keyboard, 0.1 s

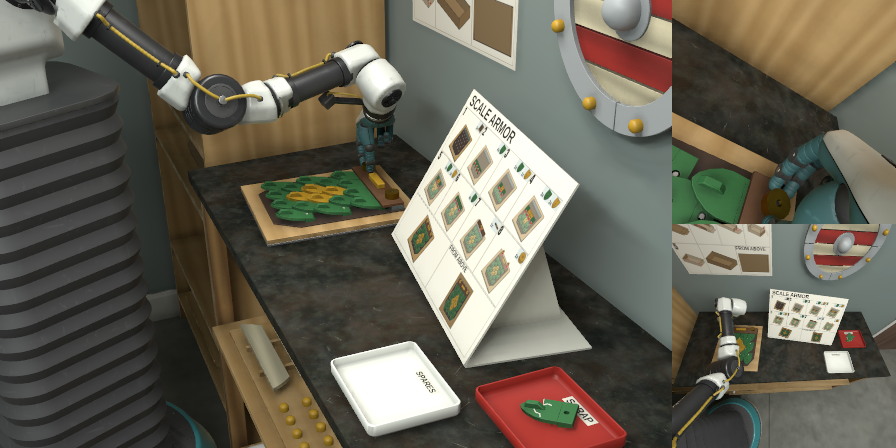R 37 699 1696, 0 100 0, -10 0 99, 22, tips 16 26 125, 24 63 126, 7 64 126, -10 40 66, -21 39 60. Base. Camera 748, -2 44 90, 100 4 0

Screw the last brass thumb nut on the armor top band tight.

> s1 x15 thumb 0 3 -1 index 0 -2 0 middle 0 -1 0 ring 0 0 -1 little 0 0 -1
